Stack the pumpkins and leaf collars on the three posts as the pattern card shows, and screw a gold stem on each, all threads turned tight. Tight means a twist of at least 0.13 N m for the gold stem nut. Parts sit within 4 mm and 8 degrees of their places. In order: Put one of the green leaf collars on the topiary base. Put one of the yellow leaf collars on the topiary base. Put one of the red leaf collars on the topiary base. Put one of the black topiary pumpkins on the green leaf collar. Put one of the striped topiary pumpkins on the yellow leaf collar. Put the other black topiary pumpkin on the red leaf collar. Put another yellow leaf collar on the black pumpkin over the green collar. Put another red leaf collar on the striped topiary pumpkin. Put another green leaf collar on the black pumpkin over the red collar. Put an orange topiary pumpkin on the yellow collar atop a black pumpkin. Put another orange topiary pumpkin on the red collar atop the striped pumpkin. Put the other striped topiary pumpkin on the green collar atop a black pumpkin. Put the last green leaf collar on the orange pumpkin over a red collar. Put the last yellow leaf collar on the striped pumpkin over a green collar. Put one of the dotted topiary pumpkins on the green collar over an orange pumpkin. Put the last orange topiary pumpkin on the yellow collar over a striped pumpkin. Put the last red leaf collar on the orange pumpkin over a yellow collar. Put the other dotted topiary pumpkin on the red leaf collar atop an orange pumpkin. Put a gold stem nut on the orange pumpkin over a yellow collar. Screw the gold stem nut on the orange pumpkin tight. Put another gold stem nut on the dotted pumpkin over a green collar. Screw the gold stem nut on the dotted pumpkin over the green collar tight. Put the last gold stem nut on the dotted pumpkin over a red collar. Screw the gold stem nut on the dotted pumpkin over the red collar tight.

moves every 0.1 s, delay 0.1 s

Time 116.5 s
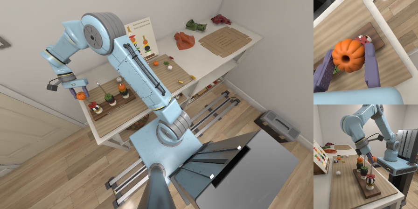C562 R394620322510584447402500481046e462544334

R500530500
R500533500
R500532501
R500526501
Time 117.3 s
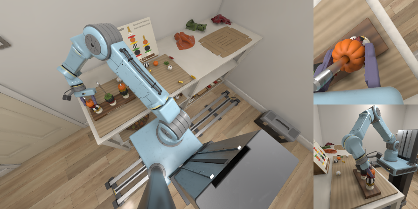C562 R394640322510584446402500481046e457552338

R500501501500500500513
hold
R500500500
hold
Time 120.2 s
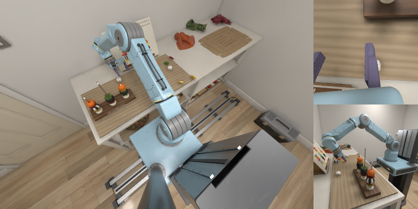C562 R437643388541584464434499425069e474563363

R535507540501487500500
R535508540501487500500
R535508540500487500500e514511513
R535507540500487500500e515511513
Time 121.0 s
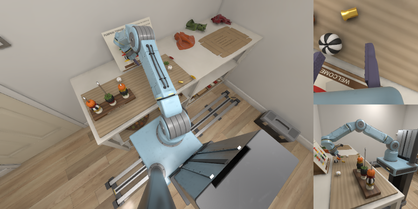C562 R466649421551584481465500406069e484571372

R518512521500493499500
R509514511500496500500
R503510504
hold
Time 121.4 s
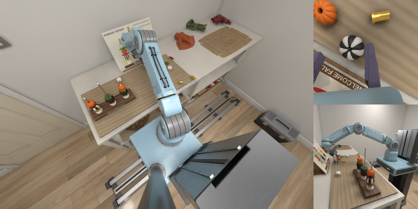C562 R474654430553584486476499403069e487576376

hold
hold
R501510499
R501520499
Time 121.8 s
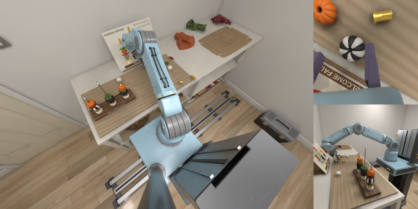C562 R474655431553584487476500403069e487577376

R501525499
R500523500
R501518502
R501512504
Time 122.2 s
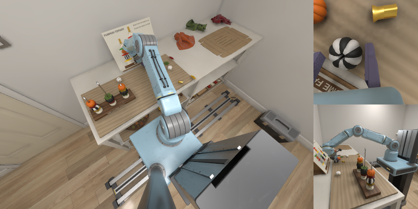C562 R475666431553584486476500403069e487584378

R501506504
R501502504
R501501503
hold
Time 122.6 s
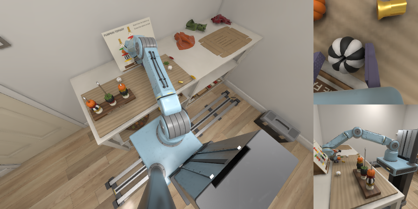C562 R475667432553584486476500403069e487586379

hold
R499500500501500500476
hold
R500500500
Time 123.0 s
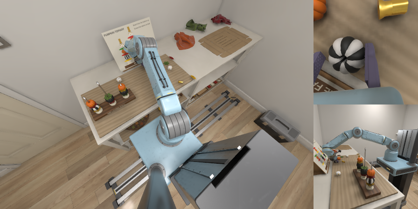C562 R475668432553584487476500403066e487586379

hold
hold
hold
R500499500500500500493
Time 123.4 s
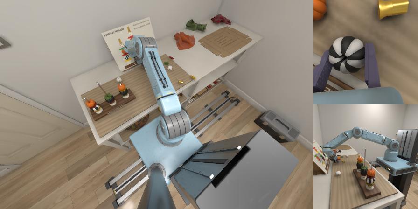C562 R475668432553584487476500403050e487586379

R500499500500500500504
R500500500
hold
hold
hold
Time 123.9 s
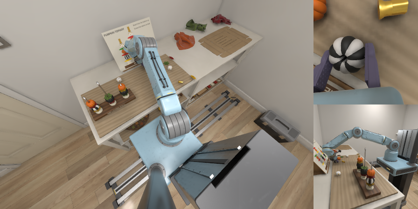C562 R475667432553584487476500403050e487586379

hold
R500490500
R499480498
R494471492
R488467484
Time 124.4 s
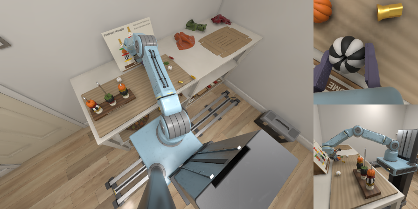C562 R475662432553584487476500403050e487583378

R481467473500501500500e498468486
R476471464
R474476462499501500500
R473476460
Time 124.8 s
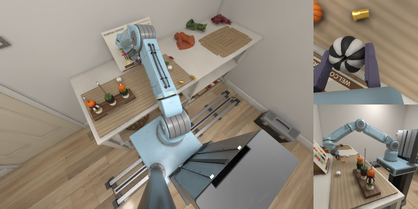C562 R466648419552584487475501403050e486569372

R473476460499502500500
R473475460
R473476461
R474476462500501499500
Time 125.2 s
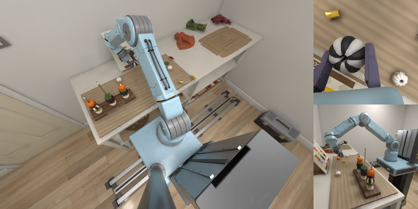C562 R455638402552584486473500404050e482557363

R473475461e492482481
R473475461500502500500e493483481
R474476462
R473476461499501500500
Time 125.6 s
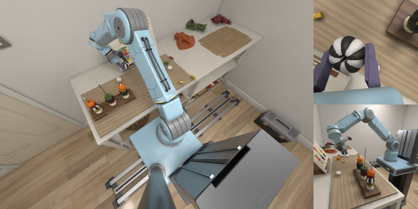C562 R443627385552584485471501404050e478549353

R473475461499501500500
R473475461
R474475461500501500500
R473475461
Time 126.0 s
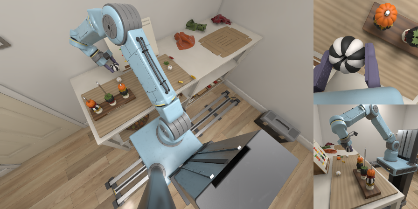C562 R431615365552584484470500405050e472541341

R474475462500501500500
R474476462499502500500
R475478464e489498486
R478480468
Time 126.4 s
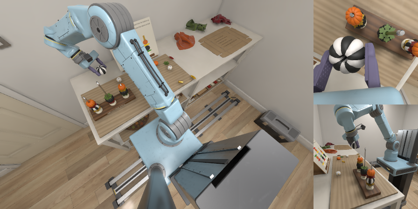C562 R420605349551584483468500405050e468539334

R483485475
R489489483500501500500
R494494491
hold
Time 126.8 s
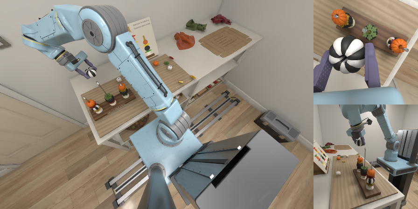C562 R415600341551584482467500405050e465539330

hold
hold
R505501494
R510501487
R512500484
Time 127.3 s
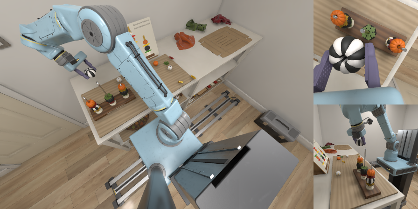C562 R416600339551584482467500405050e467537328

R511500486
R508502490
R505504494
R502506498
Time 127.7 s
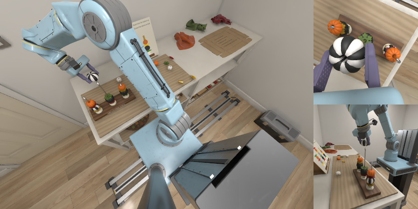C562 R420600334551584482467500405050e470534327

R500506500
R500507500
R500510500
R500512500
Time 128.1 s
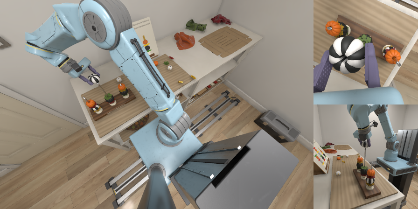C562 R420603334551584482467500405050e469534327

R500516500
R500526500
R500536500
R500541500e490515513
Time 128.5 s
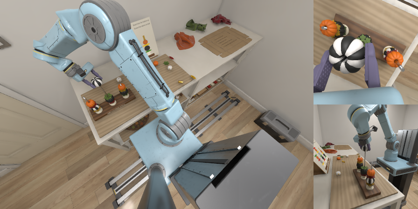C562 R420611334551584482467500405050e467536329

R500541500e490517514
R500540500
R500539500
R500530500
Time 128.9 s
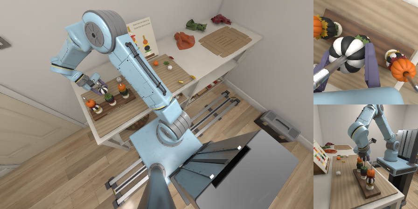C562 R420631334551584482467500405050e461545335

R500519500
R500510500
R500505500
hold
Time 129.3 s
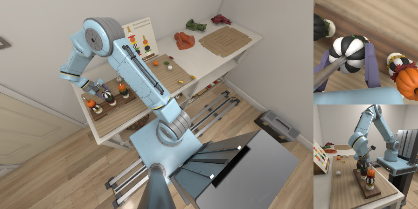C562 R420638334551584482468500405050e460548336

R501501500500500500513
hold
hold
R500500500
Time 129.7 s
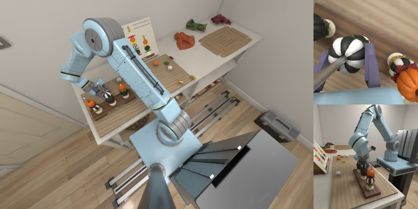C562 R420639334551584483467500405058e460548336

hold
R499500498
R498500496
R499500496
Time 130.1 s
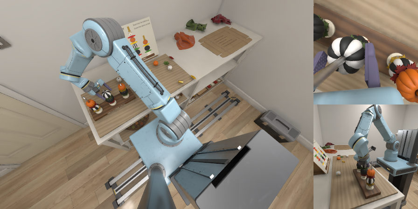C562 R420639333551584482467500405063e460548336

hold
hold
hold
R495492502
R490483506
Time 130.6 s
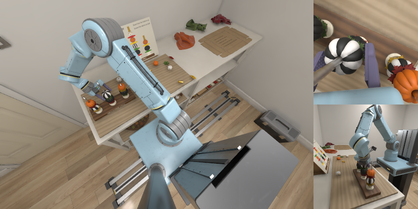C562 R420639332551584482467500405063e459548336

R486476515500499500500
R488474525
R499480536500498499500
R513488544500497499500
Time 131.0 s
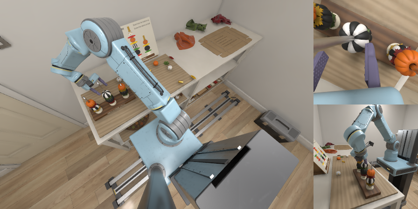C562 R415628340552584483468500405063e460547336

R526497546500497500500
R533502543500497500500
R537506539500497500500e523496518
R538508536500497500500
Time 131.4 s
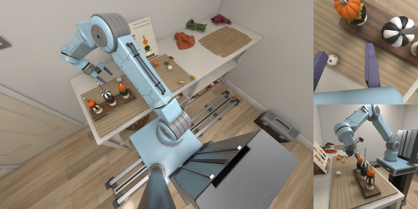C562 R424627357553584485472500404063e465546341

R540509535500497500500
R540509534500497500503
R540510534500497500500
R540510534
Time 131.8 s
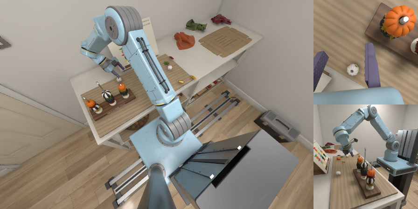C562 R441631373553584487477500403064e475545348

R540510534501498500500
R540510533501497500500e522502515
R541510532500497500500
R541511533500497500500
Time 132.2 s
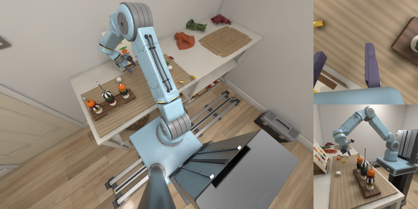C562 R461636389554584489481500402066e486545355

R541511533500497500500
R541511533500497500500
R541511533501498500500
R540511532501498500500
